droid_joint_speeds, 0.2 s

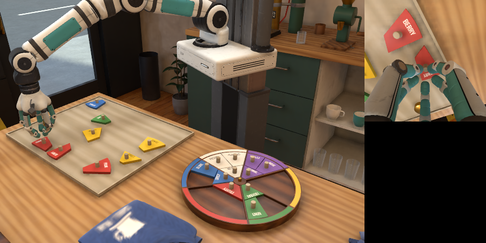R joints -4 66 52 0 63 65, 775 45 70, -1 0 -100, 48 -88 0, 24, tips 0 -20 146, 19 -7 147, 12 17 147, -12 16 147, -19 -6 146. Torso joints 758. Base. Camera 803 1179 637, -40 -79 -47, -88 47 -3

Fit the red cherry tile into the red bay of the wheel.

[0.02, 0.04, -0.06, 0.00, 0.02, -0.02, 0.84, 0.000, 0.000, 0.000, 0.000, 0.000, 0.000, 0.000, 0.000, 0.000, 0.000, 0.000, 0.000, 0.000, 0.000, 0.000, 0.000, 0.000, 0.000, 0.00]
